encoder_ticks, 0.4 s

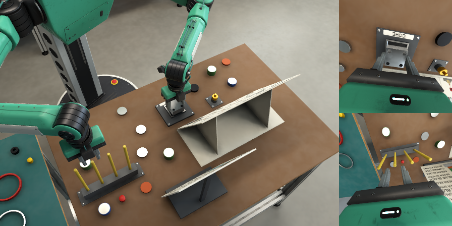R joints 93 58 -83 89 -88 100 -128, 627 -406 253, 0 0 -100, 35 94 0, 32. L joints 76 19 -89 87 77 -86 48, 603 24 54, 0 0 -100, 34 94 0, 55. Torso joints 605. Camera 1061 -548 1080, -36 42 -83, 76 65 0
3111,2704,1102,3058,1043,3181,587,32,2915,2265,1040,3039,2924,1072,2598,55,605

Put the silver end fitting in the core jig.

3110,2704,1102,3058,1043,3181,587,32,2910,2270,1038,3047,2920,1074,2602,36,605
